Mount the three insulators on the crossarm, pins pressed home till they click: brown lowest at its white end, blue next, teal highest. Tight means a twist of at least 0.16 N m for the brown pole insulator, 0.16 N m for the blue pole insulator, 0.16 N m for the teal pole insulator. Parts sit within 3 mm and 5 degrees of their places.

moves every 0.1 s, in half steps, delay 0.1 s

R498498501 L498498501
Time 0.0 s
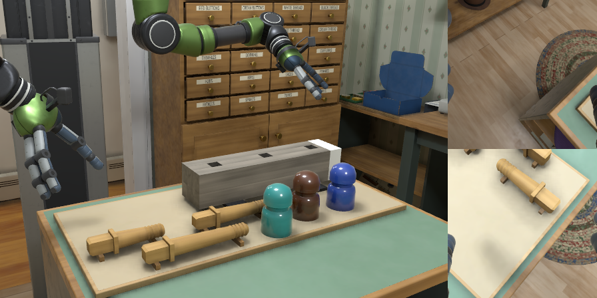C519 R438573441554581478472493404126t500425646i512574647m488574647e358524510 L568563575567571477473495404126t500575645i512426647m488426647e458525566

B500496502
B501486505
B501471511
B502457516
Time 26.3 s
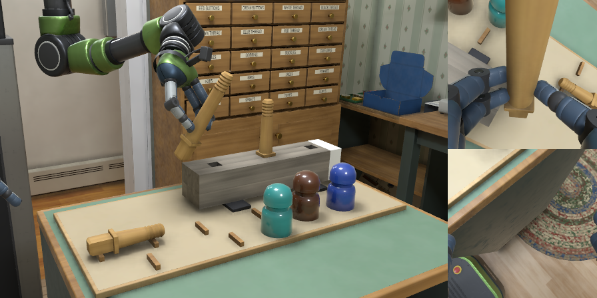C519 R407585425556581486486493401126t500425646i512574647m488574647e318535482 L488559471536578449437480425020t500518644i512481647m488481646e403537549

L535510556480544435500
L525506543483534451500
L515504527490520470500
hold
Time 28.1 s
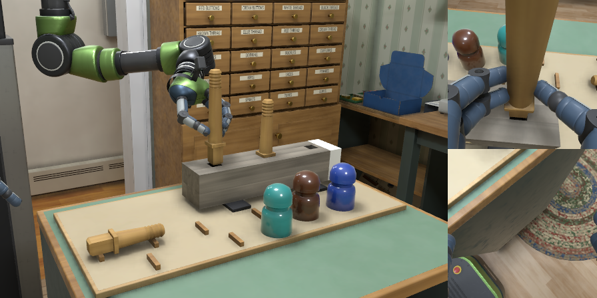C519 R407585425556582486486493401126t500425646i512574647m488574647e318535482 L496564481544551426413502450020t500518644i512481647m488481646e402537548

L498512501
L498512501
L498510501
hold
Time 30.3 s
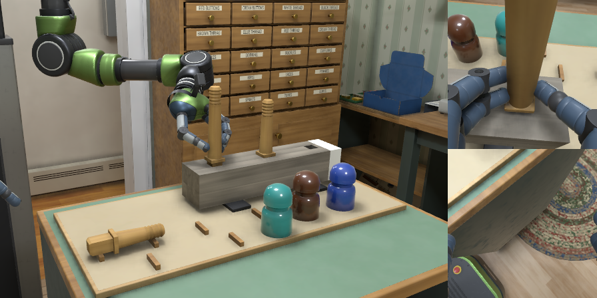C519 R407585425556581486486493401126t500425646i512574647m488574647e318535482 L496572481544550426413502450020t500518644i512481646m488482646e403537548

L498526501
L498526501
L498526501
L498528501
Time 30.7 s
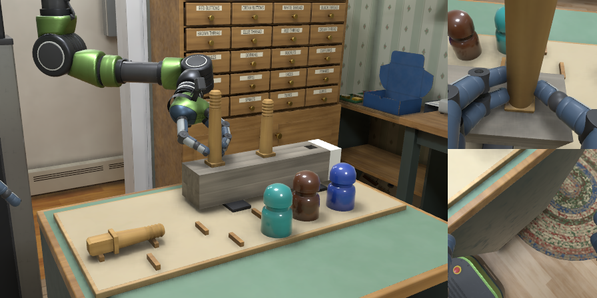C519 R407585425556581486486493401126t500425646i512574647m488574647e318535482 L496574481544550425413502450020t500518644i512481646m488482646e403537548

L502500501500500500500t500476489i500520492m500520492
L500500500501500502500
L500498500
hold
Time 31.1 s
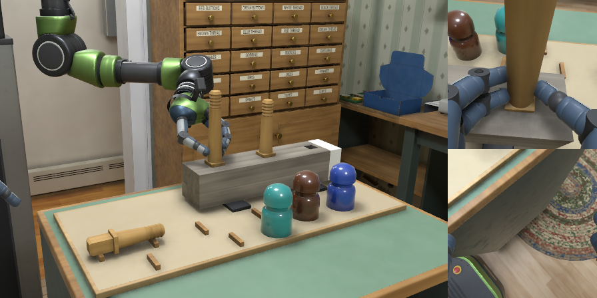C519 R407585425556581486486493401126t500425646i512574647m488574647e318535482 L496574481544550425413502450020t500518644i512481646m488482646e403537548

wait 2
Lt500477490i500519493m500519493
L498500499502500501500t500489496i500509497m500509497
L498498499t500501500i500500501m500500501
Lt500502500i500498500m500498500
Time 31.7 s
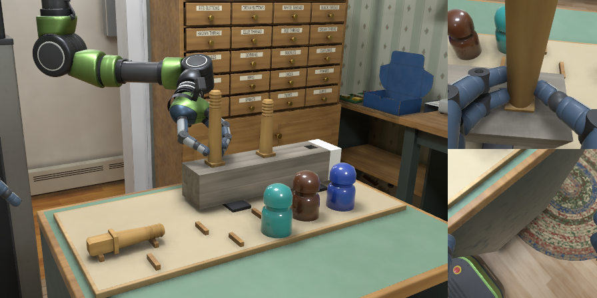C519 R407585425556581486486493401126t500425646i512574647m488574647e318535482 L496574481544551426413502450020t500519644i512481647m488482646e403537548

L498496499t500503500i500497500m500497500
L498496499t500503500i500497499m500496499
L497492503t500509501i500491500m500491500
L489484517t500512501i500489500m500488500
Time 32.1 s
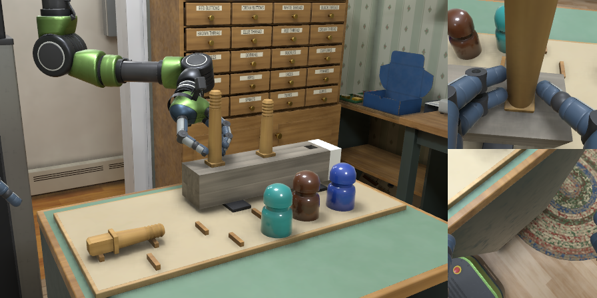C519 R407585425556582486486493401126t500425646i512574647m488574647e318535482 L496574481544551426413502450027t500522645i512478647m488478646e403537548

L475472534499498502500i500491500
L450458543502494509500m500494500
L423448540505486518500
L410456507512472537500
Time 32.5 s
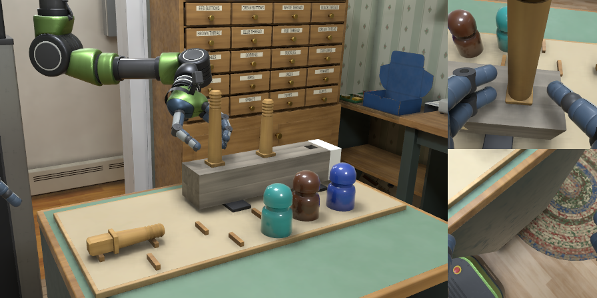C519 R407585425556582486486493401126t500425646i512574647m488574647e318535482 L493571485544552427414501450048t500533646i512468647m488468646e399537549

L410470467517460555500
L426490432521450569500
L445504413522446573500
L462514405521444577500
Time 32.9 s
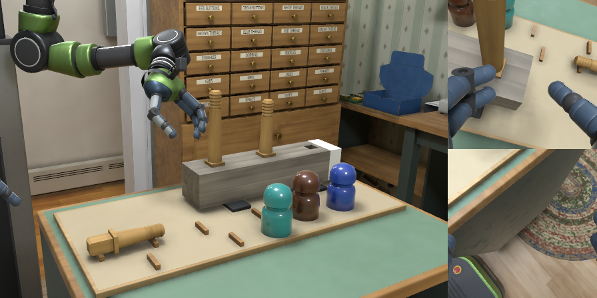C519 R407585425556581486486493401126t500425646i512574647m488574647e318535482 L480566483541568439425487435050t500534646i512467647m488467646e388535553

L473520402521444577500
L480524400521444577500
L482526399521444577500
L485526397523442578500
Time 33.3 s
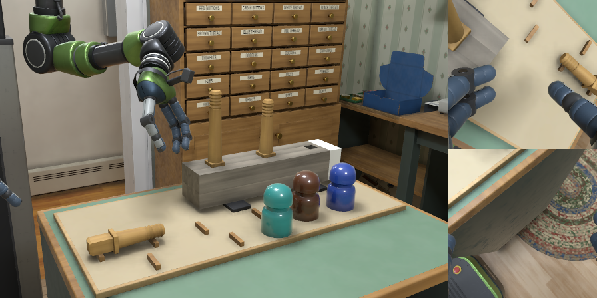C519 R407585425556582486486493401126t500425646i512574647m488574647e318535482 L475570469524588459457472414050t500534646i512467647m488467646e397536553

L485528397523442578500
L487530398523442578500
L489532398523444578500
L488532400523444578500
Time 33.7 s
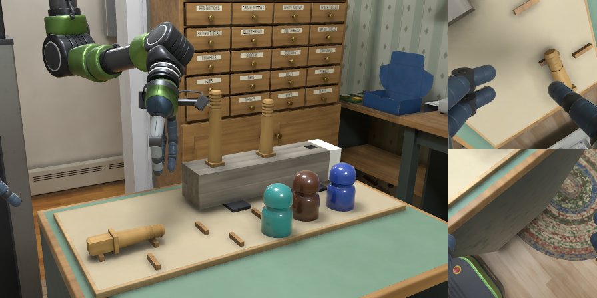C519 R407585425556582486486493401126t500425646i512574647m488574647e318535482 L473575454496597474497474403050t500534646i512467647m488467646e411536542

L491530405521444575500
L490526420519452564500
L493518439515464548500
L494510463508478529500
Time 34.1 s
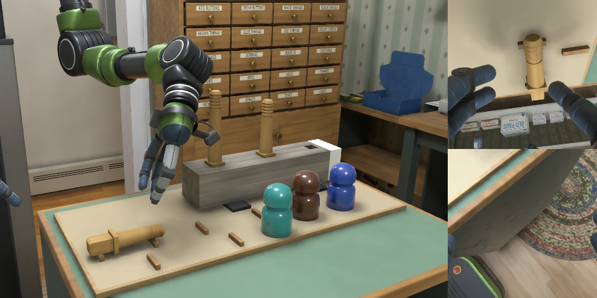C519 R407585425556582486486493401126t500425646i512574647m488574647e318535483 L471580439464591480532492406050t500534646i512467647m488467646e424533529

hold
hold
hold
hold
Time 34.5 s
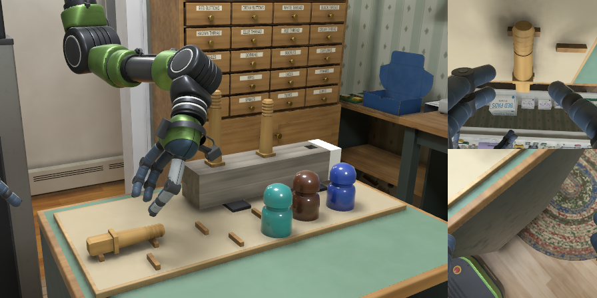C519 R407585425556581486486493401126t500425646i512574647m488574647e318535483 L470581434455587479541500409050t500534646i512467647m488467646e428531524

hold
L488520497t500496500i500504500m500504500
L478538491i500505500m500505500
L470550489500498500500t500496500
